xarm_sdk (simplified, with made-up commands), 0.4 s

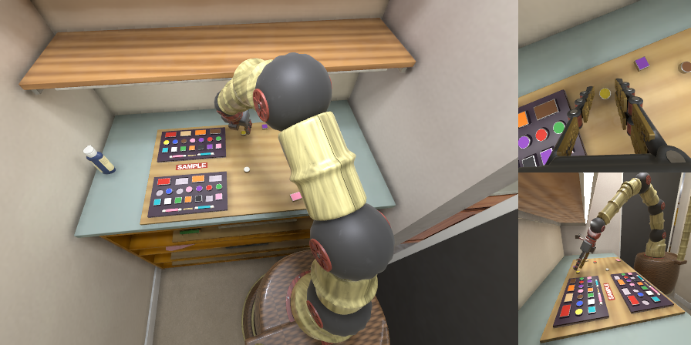R 736 47 62, 43 -23 -87, -50 -86 -2, 38. Camera 46 173 780, 52 -15 -84, -28 -96 0
arm.set_servo_cartesian([735.5, 46.7, 62.3, -178.5, -29.2, -31.0])
arm.set_gripper_position(245)

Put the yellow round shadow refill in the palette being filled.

arm.set_servo_cartesian([736.2, 46.8, 56.1, -179.0, -27.8, -30.7])
